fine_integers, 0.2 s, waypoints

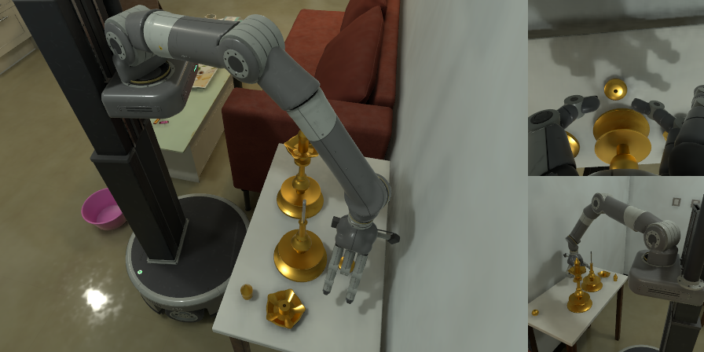R 634 -327 778, -1 -1 -100, -32 -95 1, 50, tips 0 -38 160, 30 125 157, 0 35 162, -30 125 157. Base. Camera 467 -830 1672, -8 66 -74, 100 8 -4
63423,-32684,77821,30912,-4999,-101,4980,0,-3794,16002,3034,12463,15686,0,3516,16176,-3034,12474,15679,0,0,0

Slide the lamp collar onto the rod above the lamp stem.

63386,-32729,77533,30884,-5011,-43,5023,0,-3786,15968,3034,12482,15636,0,3587,16177,-3034,12426,15684,12,0,1
